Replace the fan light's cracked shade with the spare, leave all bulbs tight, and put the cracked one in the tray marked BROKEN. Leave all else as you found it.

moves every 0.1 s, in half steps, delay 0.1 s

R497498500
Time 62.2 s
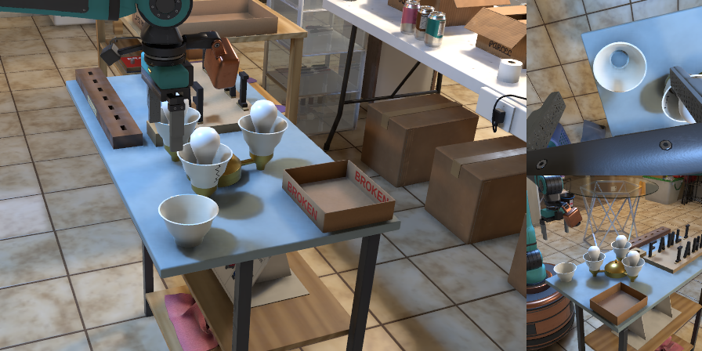C528 R463627520500600500458500591110

R502492516502500493500
R509484541508500481500
R518470579514500466500
R525458614522500453500
R532452637527502444500
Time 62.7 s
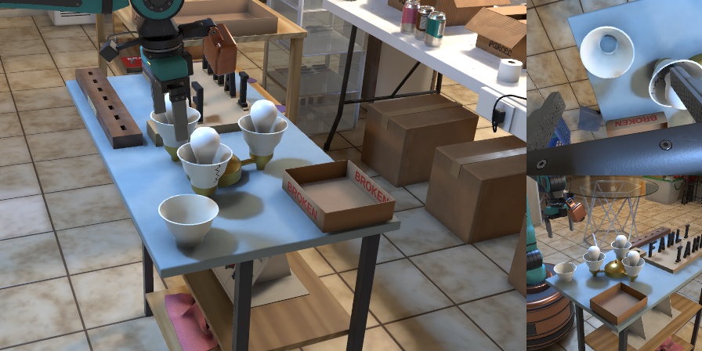C528 R465624528512599505458501591110

R534450646529502440500
R530462626526502445500
R522480597520500457500
R512498559515500473500
hold
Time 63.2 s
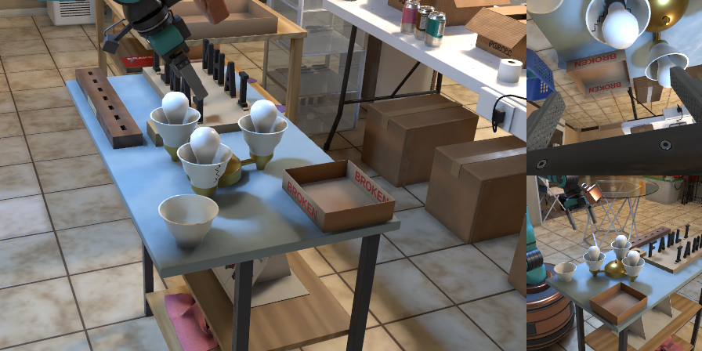C528 R472617555548585521459501591110

R499500508504500495500
hold
hold
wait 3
R498496497
hold
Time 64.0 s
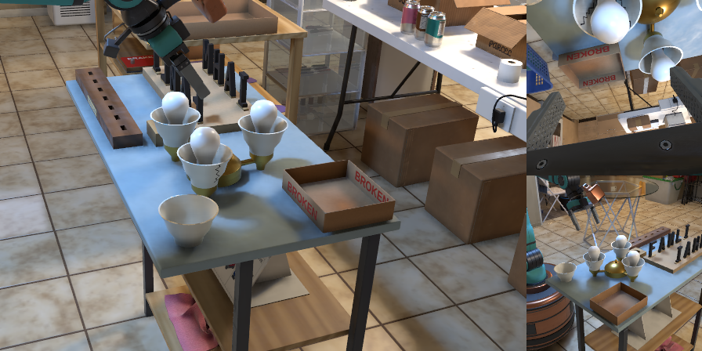C528 R472617557551583523459500591110

hold
hold
R500500500508514507500
R501504502517532515495
R502510503528556526500
R504516505534574534497
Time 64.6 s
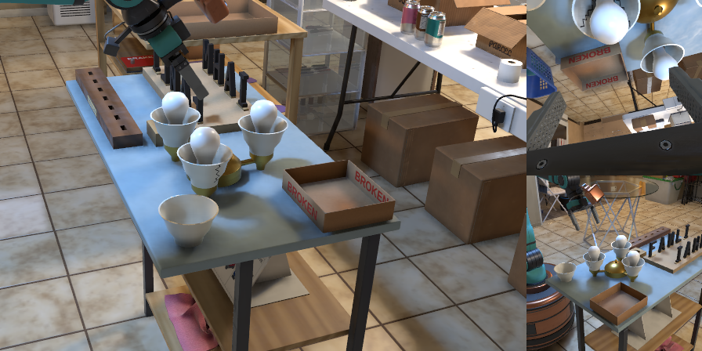C528 R472617557550584522466495594105

R504518505535590539500
R505518504536596540496
R505518504533602540500
R505518504532604538497
R504518505528606536500
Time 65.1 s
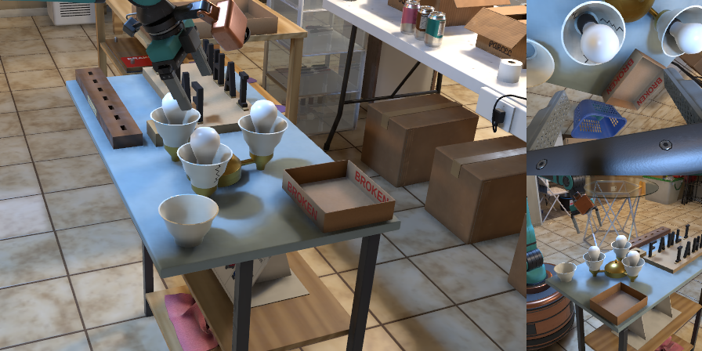C528 R474621558538591517534469589098

R504518505525606536496
R504518505521608534500
R505518504519608534497
R505518504514610532500
R505518504512610529496
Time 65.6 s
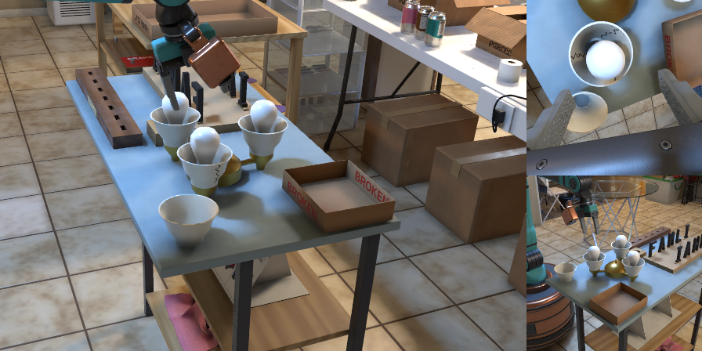C528 R475626559523597510593475528088

R504518505508612527500
R504518505505610526497
R504522505501608524500
R505524504500600523500
R504528502498580517500
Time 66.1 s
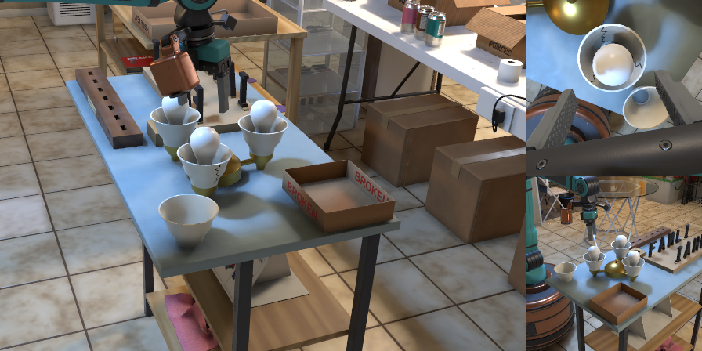C528 R476630560508600503585495447081

R501528502497556512500
R500520500498530507500
hold
hold
hold
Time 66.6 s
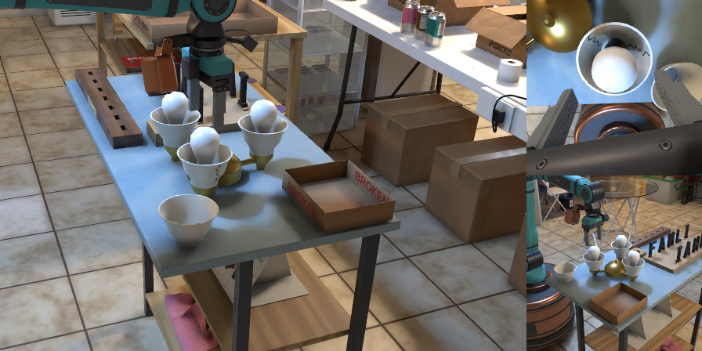C528 R477636561500600500557500418081

hold
R497520500
R497544500
R497568500
R500572500
R499568498
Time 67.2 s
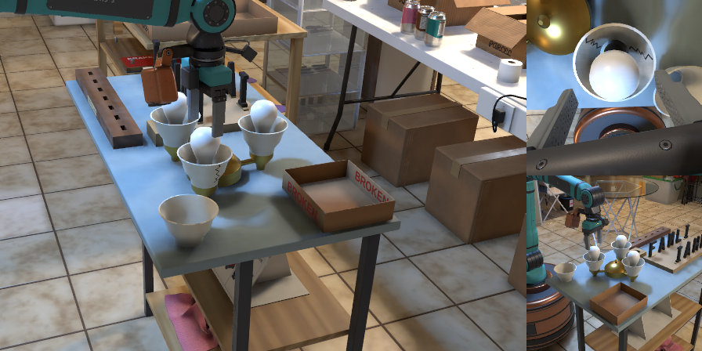C528 R477642561500600500557500418081

R499556498
R497536500
hold
hold
R499496498500500500496
